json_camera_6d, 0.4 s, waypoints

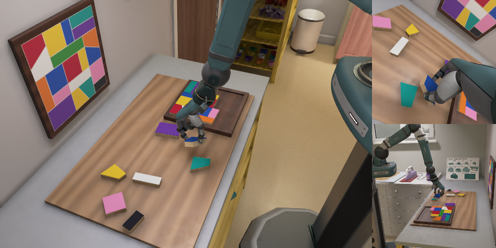R 21 45 948, 22 87 44, -83 -7 55, 22, tips 15 21 125, 15 71 125, 6 45 65. Base. Camera 746, 0 -75 -66
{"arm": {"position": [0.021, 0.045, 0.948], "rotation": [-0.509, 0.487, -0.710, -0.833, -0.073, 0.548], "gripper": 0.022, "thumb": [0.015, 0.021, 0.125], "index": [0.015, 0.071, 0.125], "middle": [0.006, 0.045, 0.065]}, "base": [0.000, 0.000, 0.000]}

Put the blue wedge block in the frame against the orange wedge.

{"arm": {"position": [0.040, 0.008, 0.980], "rotation": [-0.849, 0.251, -0.466, -0.507, -0.133, 0.852], "gripper": 0.007, "thumb": [0.015, 0.028, 0.124], "index": [0.016, 0.065, 0.124], "middle": [0.006, 0.045, 0.065]}, "base": [0.000, 0.000, -0.001]}
